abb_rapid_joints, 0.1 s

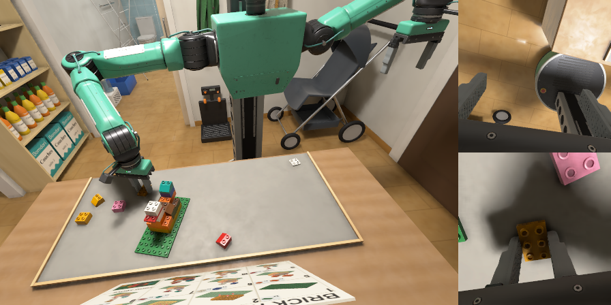R joints 93 87 -112 115 -99 72 48, 429 -498 21, 1 0 -100, -34 -94 0, 31. L joints -7 116 25 125 -59 88 -138, 398 369 320, 0 0 -100, 0 -100 0, 110. Torso joints 611. Base. Camera 954 -251 567, -76 9 -65, 17 98 -7
T_ROB_R: MoveAbsJ [92.7,87.5,-112.1,114.8,-98.6,71.9,48.3], vmax, fine, tool0;
T_ROB_R: g_MoveTo 30.9;
T_ROB_L: MoveAbsJ [-7.0,115.9,25.4,125.4,-59.2,88.3,-137.6], vmax, fine, tool0;
T_ROB_L: g_MoveTo 110.0;
Set_torso [611.0];
Set_base [0.0,0.0,0.0];

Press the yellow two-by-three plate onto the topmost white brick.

T_ROB_R: MoveAbsJ [92.8,87.5,-112.0,114.9,-98.5,72.1,48.3], vmax, fine, tool0;
T_ROB_R: g_MoveTo 17.7;
